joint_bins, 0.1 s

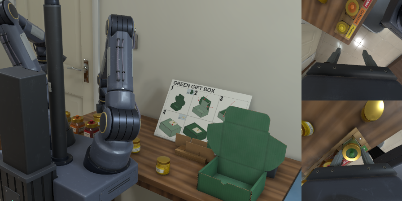R joints -58 47 -11 109 -7 40 90, 305 88 99, -1 1 -100, -57 -82 0, 57. L joints 21 -17 -11 121 -22 67 -88, 230 400 241, 0 0 -100, -89 -45 0, 70. Torso joints 542. Base. Camera -708 -857 686, 78 54 -31, 58 -81 4

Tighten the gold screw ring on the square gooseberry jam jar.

127 129 126 127 131 129 135 104 128 128 128 128 128 128 128 163 128 128 128 128
